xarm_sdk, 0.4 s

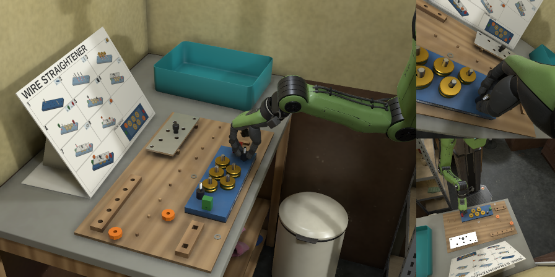R 434 -289 56, 0 0 -100, 89 -46 0, 12, tips 16 32 124, 24 58 125, 6 59 125, -10 43 55. Base. Camera 439 791 808, 7 -83 -55, -100 -10 2
arm.set_servo_cartesian([434.1, -289.1, 56.1, 179.9, 0.2, 62.4])
arm.set_gripper_position(103)
arm.move_thumb(16.1, 32.2, 124.5)
arm.move_index(24.0, 58.4, 124.8)
arm.move_middle(6.0, 59.2, 125.0)
arm.move_ring(-10.0, 42.8, 55.4)
base.move(0.0, 0.0, 0.0)

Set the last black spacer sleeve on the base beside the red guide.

arm.set_servo_cartesian([433.9, -288.8, 47.8, 180.0, 0.2, 62.4])
arm.set_gripper_position(0)
arm.move_thumb(16.1, 45.2, 120.5)
arm.move_index(23.1, 53.9, 123.3)
arm.move_middle(5.7, 52.2, 122.2)
arm.move_ring(-9.9, 42.9, 55.3)
